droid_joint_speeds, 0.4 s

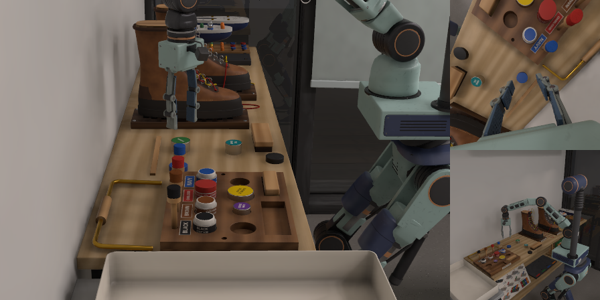R joints -12 45 21 67 -16 70 71, 592 246 152, 0 0 -100, 62 78 0, 59. Torso joints 331. Base. Camera 536 1825 687, -3 -93 -37, -100 3 1

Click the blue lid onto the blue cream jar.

[0.11, 0.12, -0.07, 0.19, -0.02, -0.31, -0.10, 0.58, 0.000, 0.000, 0.000, 0.000]
